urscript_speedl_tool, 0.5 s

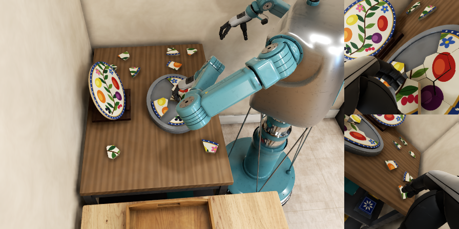R 316 954 1244, 0 100 0, -100 0 6, 96, tips 15 -12 123, 21 106 124, 4 106 125. L 82 1038 926, 5 100 0, 100 -5 -5, 64, tips 15 -6 124, 24 -87 125, 6 -83 125. Base. Camera 1107, 1 78 62, 100 -2 0

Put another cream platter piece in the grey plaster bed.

speedl(in_tool([0.000, 0.000, 0.000, 0.00, 0.00, 0.00]), a=5) # right
rq_move(0) # right
set_thumb([0.000, 0.000, 0.000]) # right
set_index([0.000, 0.000, 0.000]) # right
set_middle([0.000, 0.000, 0.000]) # right
speedl(in_tool([-0.051, 0.030, 0.025, -0.01, 0.00, -0.06]), a=5) # left
rq_move(126) # left
set_thumb([0.000, 0.000, 0.000]) # left
set_index([0.000, 0.000, 0.000]) # left
set_middle([0.000, 0.000, 0.000]) # left
set_base([0.000, 0.000, 0.000])
